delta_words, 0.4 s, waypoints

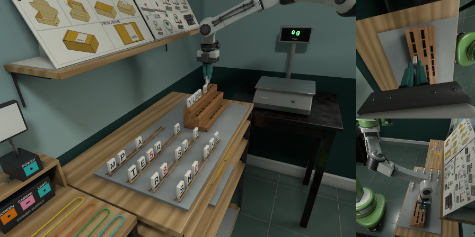R 129 340 1098, 0 100 0, 89 0 -46, 9. Base. Camera 520, -2 46 89, 100 4 0

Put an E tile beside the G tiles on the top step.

R left 1 down 19 near 5 tipaway 0 close 9
